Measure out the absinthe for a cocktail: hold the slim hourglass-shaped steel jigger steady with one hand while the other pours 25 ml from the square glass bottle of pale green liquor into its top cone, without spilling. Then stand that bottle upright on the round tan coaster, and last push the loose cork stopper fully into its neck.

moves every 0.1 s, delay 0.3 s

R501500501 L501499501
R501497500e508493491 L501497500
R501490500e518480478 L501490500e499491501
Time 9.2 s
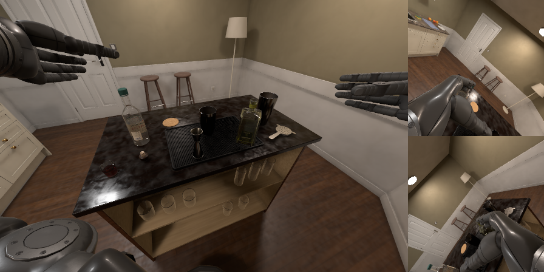C538 R567521312417514553555513582096t515488623i521606624m504606625r487607622l472604602e614586254 L446509327545529585589492455096t515512623i521394624m504394625r487393622l472396602e379520251

R501480499e523466469 L501481499e499482501
R502474499e521459470 L501474499e499475501
R502471500e517458474 L501471500e500472500
R502473501e512461479 L501472501e500473500
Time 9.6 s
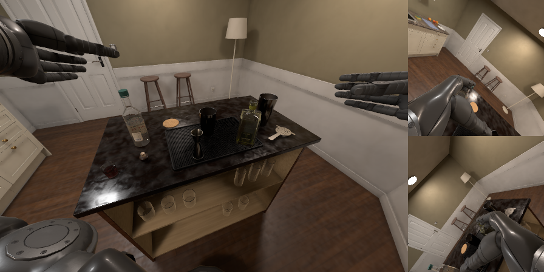C539 R565517310417514553555513583096t515488623i521606624m504606625r487607622l472604602e619579246 L445506325545528585589492456096t515512623i521394624m504394625r487393622l472396602e378517249

R501476502e509466482 L502475502e500474501
R501480502e508470483 L502479502e499477502
R501486501e507474482 L501485502e498480503
R502494501e506484485 L501493502e498490503
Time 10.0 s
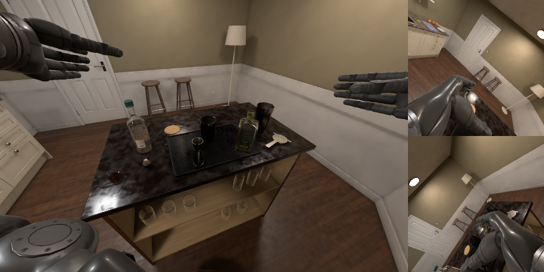C538 R567517312417514555556513582096t515488623i521606624m504606625r487607622l472604602e625574238 L446506329546528584588492454096t515512623i521394624m504394625r487393622l472396602e378517254

Re503493492
R501501501
hold
hold
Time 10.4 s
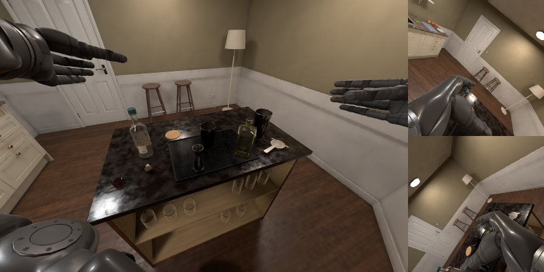C537 R569524313417514554556513582096t515488623i521606624m504606625r487607622l472604602e629577234 L448512329545529584589492455096t515512623i521394624m504394625r487393622l472396602e379522255

hold
L501501500498501499500
L501502500496502497500
L501504501493503493500
L502506502490505491500
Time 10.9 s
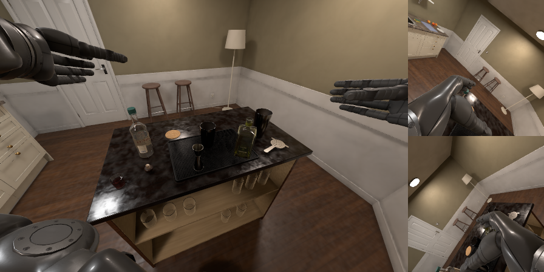C537 R568523313417514554556513582096t515488623i521606624m504606625r487607622l472604602e629576234 L448512329546529584589492454096t515512623i521394624m504394625r487393622l472396602e379522255

L502509502486507488500
L502511501483508485500
L502511501480510482500
L503510501479511480500
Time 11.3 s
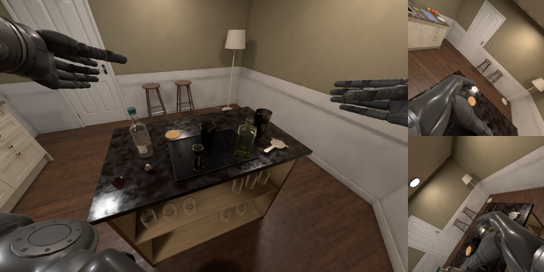C537 R570521315417514554556513582096t515488623i521606624m504606625r487607622l472604602e630574236 L450513331555533577584475451096t515512623i521394624m504394625r487393622l472396602e379524260

L504508501480512478500
L505506500480513478500
L506502500481513478500
L507499500482513477500e503531531
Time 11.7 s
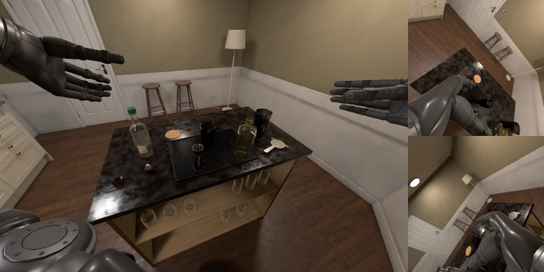C537 R570521315417514554556513582096t515488623i521606624m504606625r487607622l472604602e630574236 L451517330575534557564440452096t515512623i521394624m504394625r487393622l472396602e376535270

L508495499483513476500e502525519
L509492499484514476500e498515500
L509491500484515477500
L509491501483515477500
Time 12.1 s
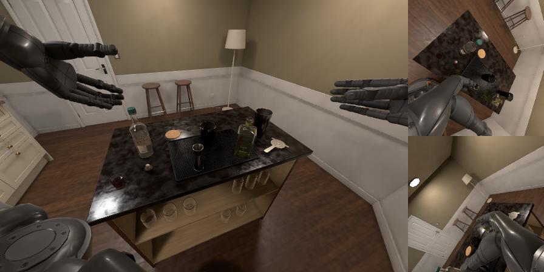C537 R568523313417514554556513582096t515488623i521606624m504606625r487607622l472604602e629576234 L453519327592518534531413462096t515512623i521394624m504394625r487393622l472396602e375549280

L509491503483516478500
L511492504483517478500
L512493506483518479500
L514494507482518480500
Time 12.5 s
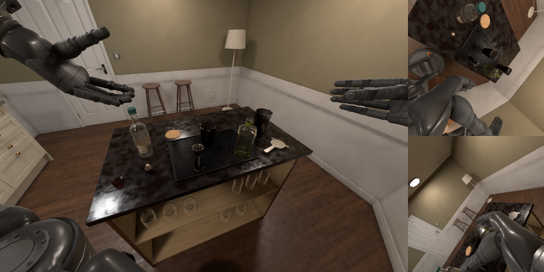C537 R568523313417514554556513582096t515488623i521606624m504606625r487607622l472604602e629576234 L457514326599492513495402481096t515512623i521394624m504394625r487393622l472396602e374551278

L515496508482519482500
L516497508482520483500
L518499508482521484500
L520500508482522484500
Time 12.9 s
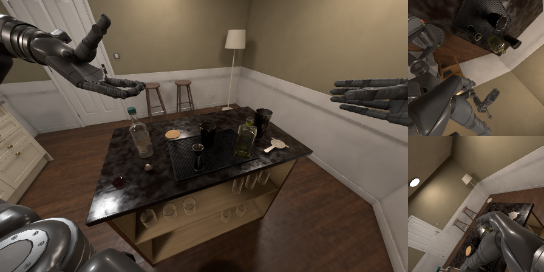C537 R568523313417514554556513582096t515488623i521606624m504606625r487607622l472604602e629576234 L461511328593465493466407510096t515512623i521394624m504394625r487393622l472396602e376553283

L522501507482523485500
L523501507482523486500
L524501506482524487500
L525502505482524487500
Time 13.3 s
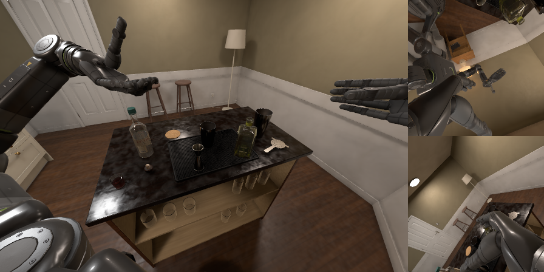C537 R568523313417514554556513582096t515488623i521606624m504606625r487607622l472604602e629576234 L468510331579442479455423545096t515512623i521394624m504394625r487393622l472396602e381556295

L526502504483524488500
L527501503483525489500
L528501501484526489500
L529500501484526489500e543518532
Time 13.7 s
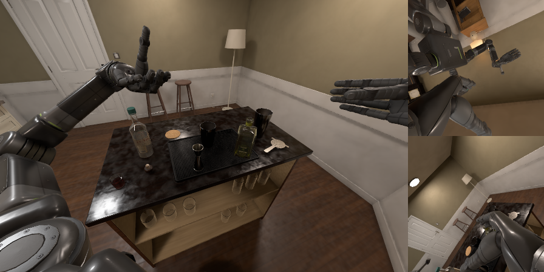C537 R568523313417514554556513582096t515488623i521606624m504606625r487607622l472604602e629576234 L477510333558423473464446576096t515512623i521394624m504394625r487393622l472396602e392562310

L529500500484526490500e545519528
L529499498484526490500e548519525
L529499498484527491500
L529499498484527491500
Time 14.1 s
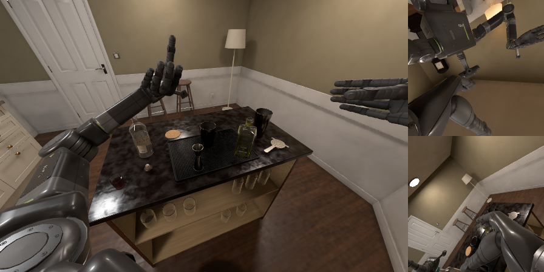C537 R568523313417514554556513582096t515488623i521606624m504606625r487607622l472604602e629576234 L487510334536410475489469594096t515512623i521394624m504394625r487393622l472396602e410570323

L529500499484527491500
L528501499483526491500
L528501500483526491500
L527502502483526491500
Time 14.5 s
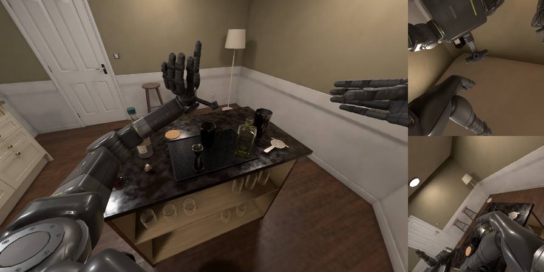C537 R568523313417514554556513582096t515488623i521606624m504606625r487607622l472604602e629576233 L498510335516402486523490597096t515512623i521394624m504394625r487393622l472396602e431579331

L526503503482526492500e549516498
L525505504482525492500e546515494
L524509506481524492500e544517490
L523513509480523491500e543520486
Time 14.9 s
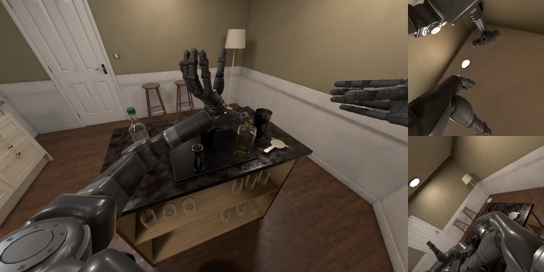C537 R568523313417514554556513582096t515488623i521606624m504606625r487607622l472604602e628576233 L508511337503400507557507582096t515512623i521394624m504394625r487393622l472396602e452587331

L523519512478522491500e540522483
L522523515477521492500e536522480
L521528517475520492500e532523477
L520532519475518492500e528522476
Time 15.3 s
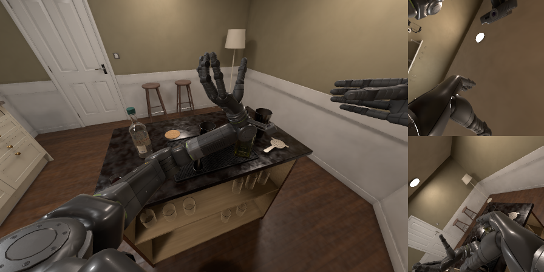C537 R565523315417514554556513582096t515488623i521606624m504606625r487607622l472604602e625576236 L515516344498406534581518555096t515512623i521394624m504394625r487393622l472396602e466593329

L519536519474517492500e525522475
L518539518474515492500e521522474
L516544515473514493500e517522474
L515548513473512494500e509515482
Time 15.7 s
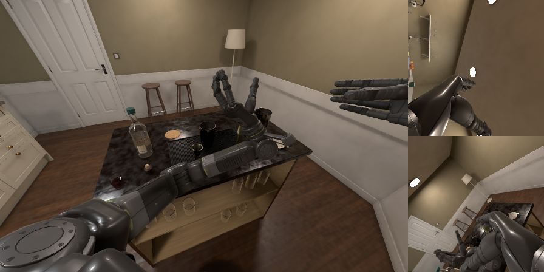C537 R565522315417514554556513582096t515488623i521606624m504606625r487607622l472604602e625576236 L524530353501423564594522524096t515512623i521394624m504394625r487393622l472396602e477602319

L513552510472511495500e503509490
L512556508472509495500e500504496
L511561506472508496500e500504496
L510561506472507496500e500505495
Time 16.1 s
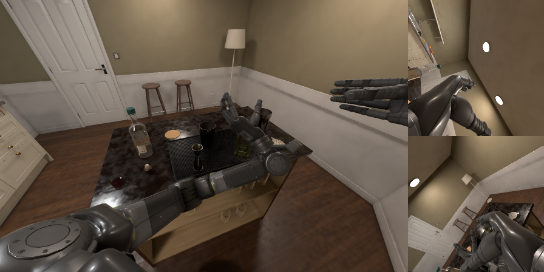C537 R565522315417514554556513582096t515488623i521606624m504606625r487607622l472604602e625575236 L532550359509451587598517500096t515512623i521394624m504394625r487393622l472396602e481609312

L510561506473506497500e500507494
L510558507476506497500e500505495
L509552507480505498500e499503497
L507545508484504498500e499502498
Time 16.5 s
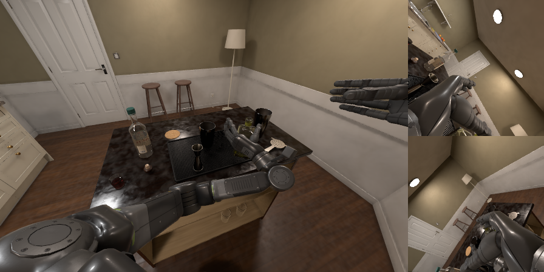C537 R565523315417514554556513582096t515488623i521606624m504606625r487607622l472604602e625576236 L537577363517486598598509484096t515512623i521394624m504394625r487393622l472396602e481611310

L504536508488503499500e500503498
L503527507492502499500e500503497
L502517505495501499500e501501498
L501510503e501499501
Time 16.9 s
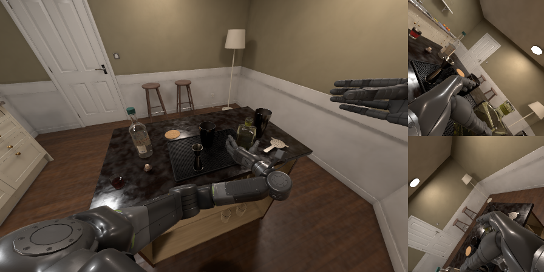C537 R565523315417514554556513582096t515488623i521606624m504606625r487607622l472604602e625576236 L541597366522508597597502478096t515512623i521394624m504394625r487393622l472396602e481612309

hold
hold
hold
hold
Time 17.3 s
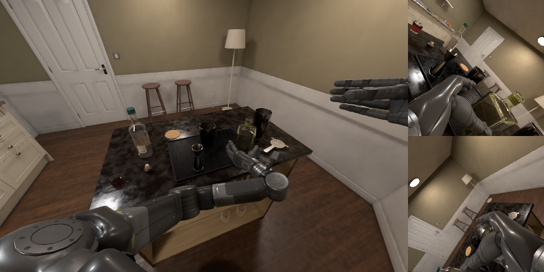C537 R565522315417514554556513582096t515488623i521606624m504606625r487607622l472604602e625576236 L542603367523512597597500477096t515512623i521394624m504394625r487393622l472396602e481612309

L499499500
hold
L499499501
L500500503
L502502508e503495503
L505505513e505490507
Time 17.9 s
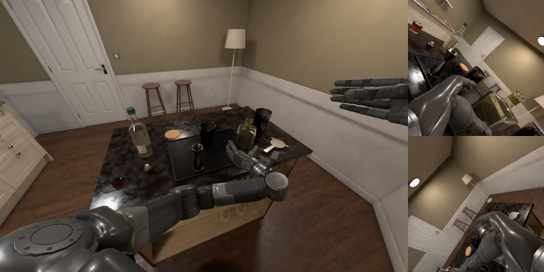C537 R565522315417514554556513582096t515488623i521606624m504606625r487607622l472604602e625575236 L542602368523512597597500477096t515512623i521394624m504394625r487393622l472396602e481612309

L507506518e507486509
L509508522e509484509
L509508522500501500500e510483508
R498499499 L508507520e510483507
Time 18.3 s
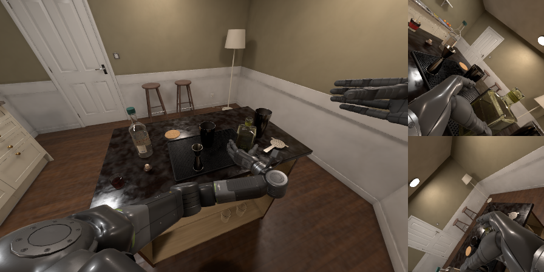C537 R565522315417514554556513582096t515488623i521606624m504606625r487607622l472604602e625575236 L544604373523512597597500477096t515512623i521394624m504394625r487393622l472396602e483609311

L506505516e509485506
L504503510e507489504
L501501505e505494503
L500499502
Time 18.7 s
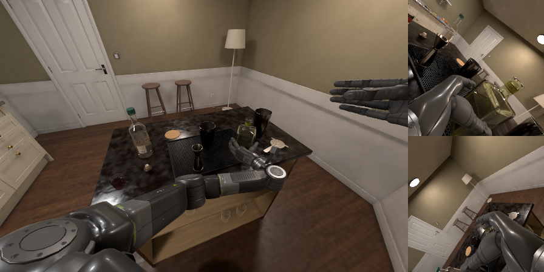C537 R565523315417514554556513582096t515488623i521606624m504606625r487607622l472604602e625576236 L548608381523512597597500477096t515512623i521394624m504394625r487393622l472396602e486603314

hold
Li500502501
Lt500496501m500505500r500505500l500503502
hold
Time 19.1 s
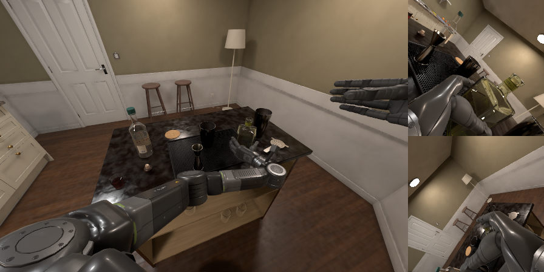C537 R565522315417514554556513582096t515488623i521606624m504606625r487607622l472604602e625576236 L548608383523512597597500477096t515512623i521393624m504394625r487393622l472396602e488601315

Lt500496501i500501500m500505500r500505500l500503502
Lt500493500m500505500r500505500l500504502
Lm500505500r500505500
Lt500495500m500505500r500505500l500503501
